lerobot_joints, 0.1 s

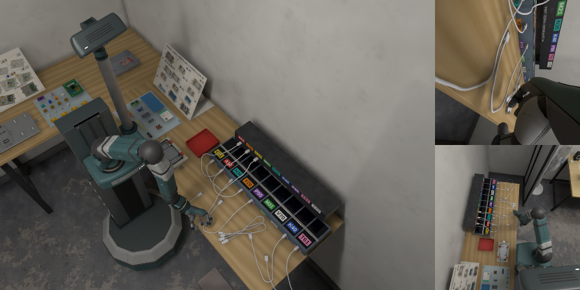R joints -23 53 127 -56 -58, 529 178 31, 63 -28 -72, 41 91 0, 20, tips 16 22 106, 17 71 108, 6 43 74. Torso joints 711. Base. Camera 1123 -144 1703, -46 34 -82, 63 78 -3
{"j1.pos": -23.1, "j2.pos": 53.4, "j3.pos": 127.3, "j4.pos": -55.6, "j5.pos": -57.7, "grip.pos": 21, "thumb_x.pos": 16.4, "thumb_y.pos": 22.4, "thumb_z.pos": 106.4, "index_x.pos": 16.7, "index_y.pos": 71.3, "index_z.pos": 107.6, "middle_x.pos": 6.0, "middle_y.pos": 43.4, "middle_z.pos": 74.0, "t1.pos": 710.7, "forward.pos": 0.0, "left.pos": 0.0, "turn_left.pos": 0.0}

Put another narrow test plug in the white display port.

{"j1.pos": -23.0, "j2.pos": 49.7, "j3.pos": 129.0, "j4.pos": -53.6, "j5.pos": -57.7, "grip.pos": 21, "thumb_x.pos": 16.9, "thumb_y.pos": 22.4, "thumb_z.pos": 107.1, "index_x.pos": 16.8, "index_y.pos": 71.2, "index_z.pos": 107.7, "middle_x.pos": 5.7, "middle_y.pos": 43.7, "middle_z.pos": 74.0, "t1.pos": 710.6, "forward.pos": 0.0, "left.pos": 0.0, "turn_left.pos": 0.0}
